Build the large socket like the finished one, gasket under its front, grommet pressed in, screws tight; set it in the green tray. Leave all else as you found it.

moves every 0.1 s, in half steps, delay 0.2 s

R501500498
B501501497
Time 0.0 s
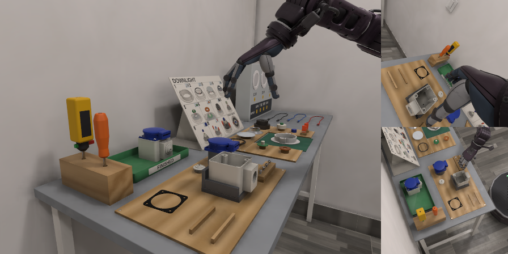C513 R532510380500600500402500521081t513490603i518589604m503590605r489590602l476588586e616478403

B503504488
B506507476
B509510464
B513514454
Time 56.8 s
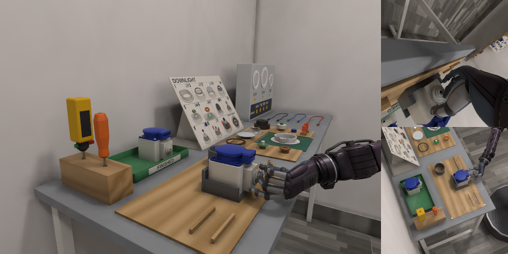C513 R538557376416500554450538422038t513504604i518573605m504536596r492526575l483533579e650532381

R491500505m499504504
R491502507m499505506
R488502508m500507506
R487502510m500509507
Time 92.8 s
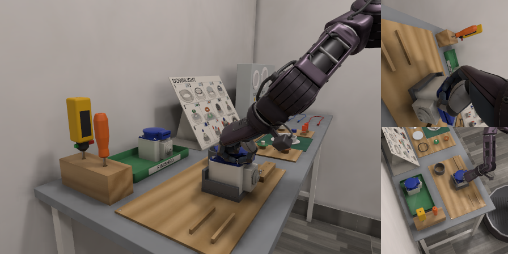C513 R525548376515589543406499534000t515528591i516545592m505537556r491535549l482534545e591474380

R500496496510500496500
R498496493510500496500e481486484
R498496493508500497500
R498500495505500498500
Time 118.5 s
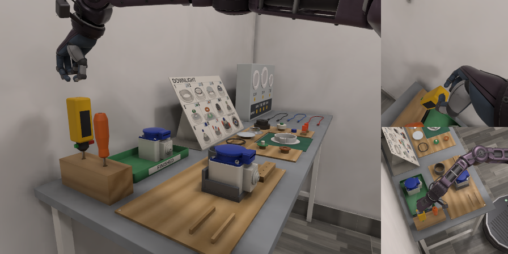C513 R433505387500600500414500551010t514524592i514556593m505536563r492533556l482533550e521462365

Rt499472505i504523503m499546532r498548541l495535538
Rt498483499i503510500m500537513r499548522l493552523
Ri502504499m500523501r500529505l496542504
Rt499497499r500514498l499521495
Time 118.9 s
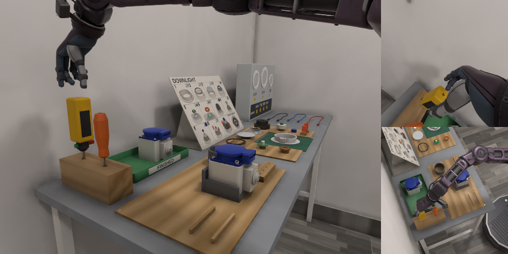C513 R433505387500600500414500551074t514494605i517587605m503574606r489566603l479553590e521462365

Rr500508498l500509495
hold
R498510506503502499500t500509501i500488501m500488500r500489500l500495502
R491528522503506499500l500495503
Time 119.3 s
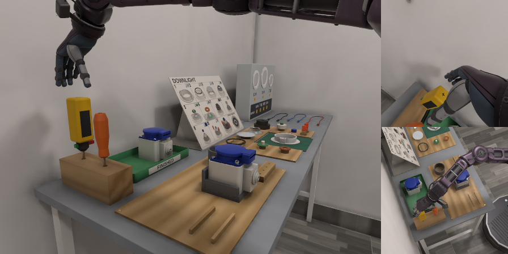C513 R433505387500600500414500551081t513490603i518589604m503589605r489588602l477585587e521462365

R488544530t500508501i500495500m500490500r500495500l500495502
R492552525500506500500t500506500i500497500m500496500r500497500l500498501
R497552512t500506501m500499500
R501552503t501521500i500488500m500495500
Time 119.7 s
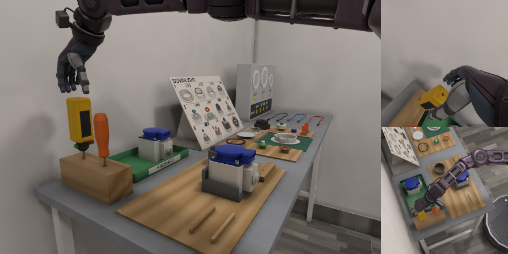C513 R432511392501600500415500553066t513499605i518579605m504577605r489579602l477578590e517467363

R501552498t500508500i500497500m500498500
R501550498t501519498i500491500m500494500
R501538498t499490500i500505500m500502500
R503518497t499487500
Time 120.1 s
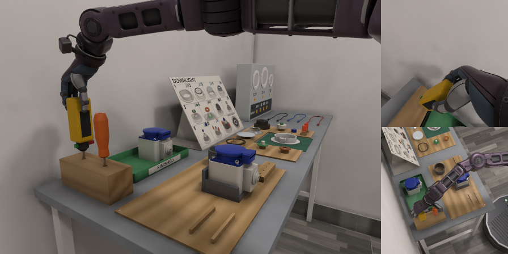C513 R431522393501600500416500554046t513513605i518571606m504574605r489576602l477578591e516473364

Rt499484499i500507499
Rt500494499i500503499
Ri500501500
R501498498t501501500
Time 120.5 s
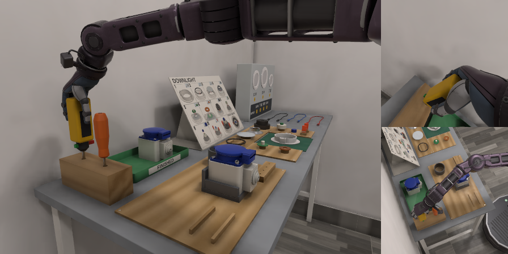C513 R431526393500600500416500554061t512502605i518576605m504575605r489576602l477578591e516474364

Ri500499500
Rt500506500i500495500m500495500r500496500l500495501
hold
Rt500505500i500495500m500495500r500495500l500494500
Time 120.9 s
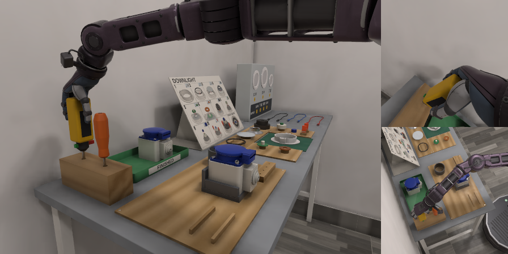C513 R431526393500600500416500554060t513503604i518575605m504575605r489576602l477577591e516474364

Rt500505500i500495500m500495500r500495500l500495500
Rt500505500i500495500m500495500r500495500l500495500
Rt500505500i500495500m500495500r500495500l500495500
Rt500504500i500495500m500498500r500495500l500495500
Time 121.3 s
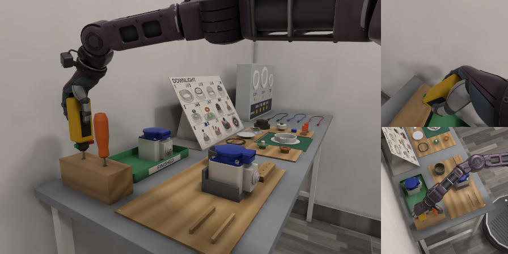C513 R431526393500600500416500554046t513510604i518569605m504568605r490570602l477569592e516474364

Rt500504500i500495500m500501500r500495500l500495500
Rt500502500i500499500m500499500r500494500
Rt501511498i500495499m500496499r500498499
Rt501519496i500491498m500494498r500497499
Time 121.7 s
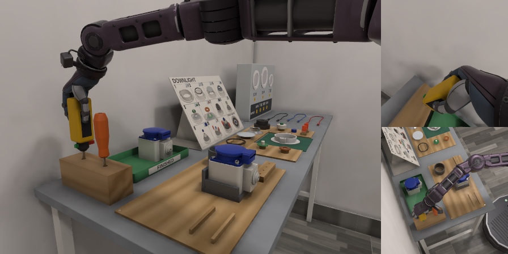C513 R431526393500600500416500554041t513513605i518565605m504567606r489564603l477563592e516474364

Rt501521495i500490498m500494498
Rt501521495i500488498m500493499l500498500
hold
hold
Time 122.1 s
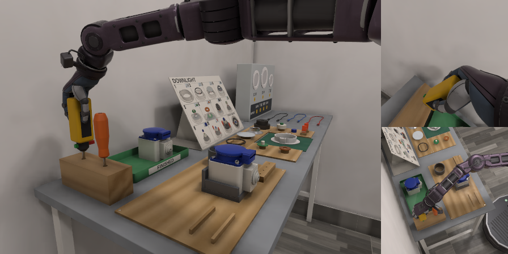C513 R431526393500600500416500554037t513515604i518564605m504564605r489564602l477561592e516474364

Rt500521495
hold
hold
R503496497
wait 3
R502464494
R502430494e502464494
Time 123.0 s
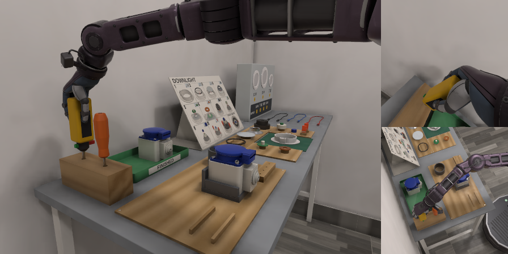C513 R431526393500600500416500554037t513515604i518564605m504564605r489564602l477560592e516474364

R502404494e500454489
R510400497
R537414504500494500500
R570430513500488500500
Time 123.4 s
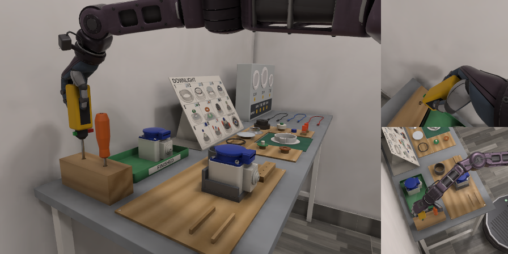C513 R432513393500600500416500554037t513515604i518564605m504564605r489564602l477560592e517466363

R599444522500484500500
R608450521500484500500
R610460516500482500500e615486552
R613470508500480500500
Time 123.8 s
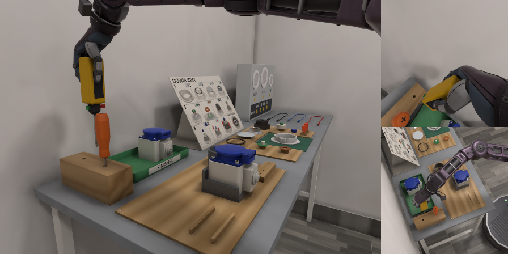C513 R446500396500600501412500548037t513515604i518564605m504564605r489564602l477560592e535460374

R615484503498480499500
R618494500499478497500
R619500498501478498500
R620500496500478500500
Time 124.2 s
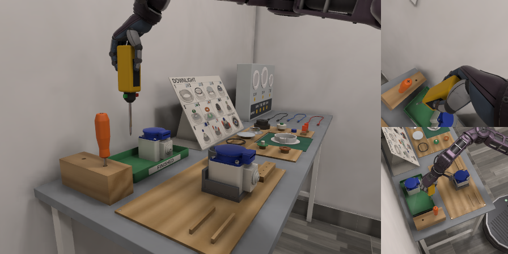C513 R468495398500600501407499536037t513515604i518564605m504564605r489564602l477560592e558462382

R619500493498478499500
R614500494499478497500
R588500496501482498500
R557500497500488500500
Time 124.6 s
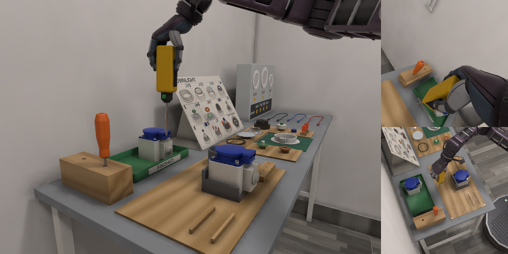C513 R491496398500600501402500522037t513515604i518564605m504564605r489564602l477560592e579474385

R538500496498492499500t499521495i499488498r501497500
R532500495499494497500
R534498496501494498500
R534498496500494500500
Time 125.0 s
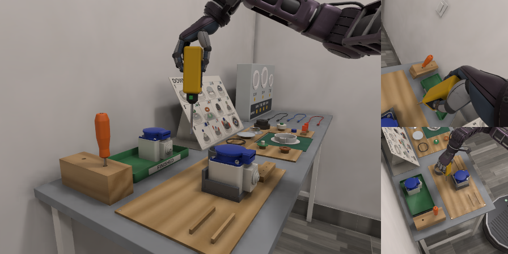C513 R503496398500600500401500514037t513515604i518564605m504564605r490564602l477560592e586480384

R542498497500492500500
R557500497500490500500
R572500498501488498500
R565504498501488498500
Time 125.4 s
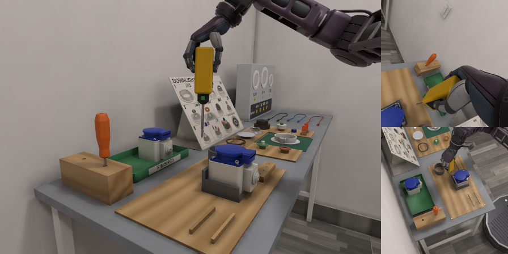C513 R510496398500600500400500509037t512515604i517564605m503564606r490565603l477560592e592484382

R546508497500490500500
R523510496
hold
hold
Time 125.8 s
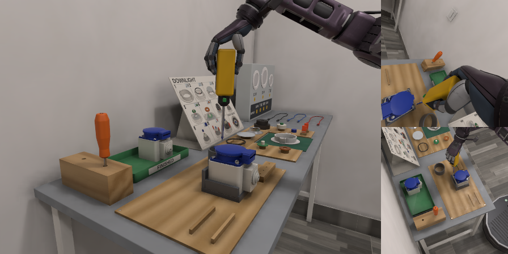C513 R522498397500600500400500502037t512515604i517564605m503564606r490565603l477560592e601485379

hold
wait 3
R496498499
hold
Re510482496
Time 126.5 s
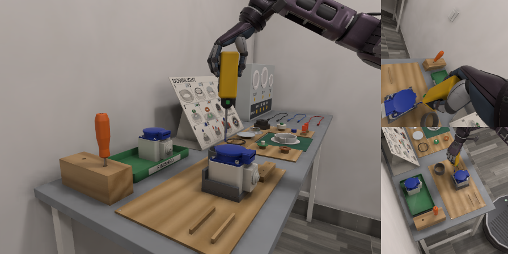C513 R522499397500600500400500501037t512515604i517564605m503564606r490565603l477560592e601485379

Rt501521495r500496499
hold
hold
hold
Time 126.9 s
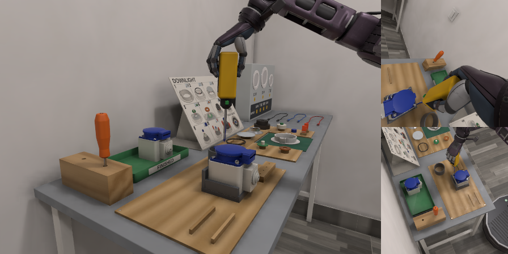C513 R522499397500600500400500501037t512515604i517564605m503564606r490564603l477560592e601484379

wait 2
R496508490504496500500
R493518484505494498500e507494498
R495522485505494498500e510490497
R498518493e510490497
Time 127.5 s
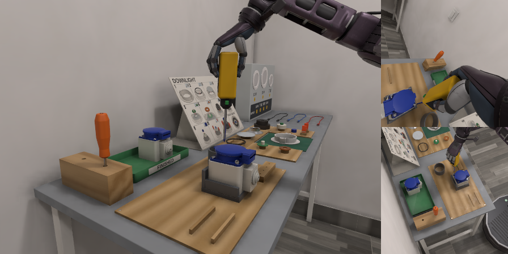C513 R521500397501600502400501500037t512515604i517564605m503564606r489564602l477560592e601484379

R499514497e507494498
R499510497500500500500e505496498
R500506496e504496500
R500502494e504494500
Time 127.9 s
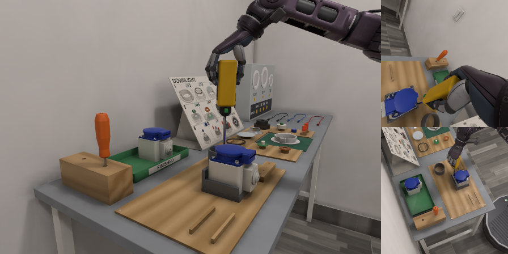C513 R521504396501600503400501498037t512515604i517564605m503564606r489564602l477560592e603483378

R500502494
R501504496
R501508498
R501510498
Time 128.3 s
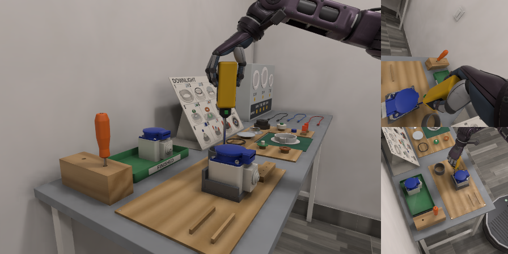C513 R521505395501600503400501498037t512515604i517564605m503564605r490564602l477560592e604482378

R499510497
R498510499
hold
hold
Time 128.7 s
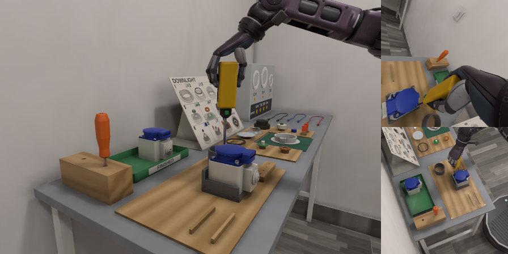C513 R521505395501600503400501498037t512515604i517564605m503564605r490564602l477560592e604482377

hold
hold
hold
hold
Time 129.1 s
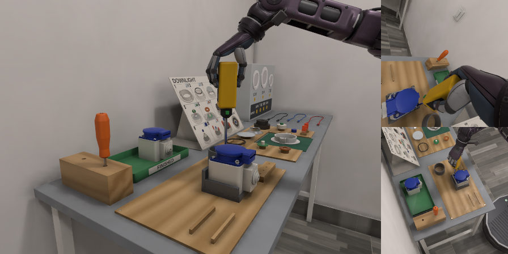C513 R521505395501600503400501498037t512515604i517564605m503564605r490564602l477560592e604482378

hold
hold
hold
hold
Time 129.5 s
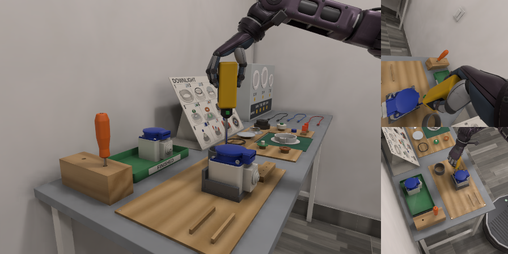C513 R521505395501600503400501498037t512515604i517564605m503564605r490564602l477560592e604482378

hold
hold
hold
R500510500
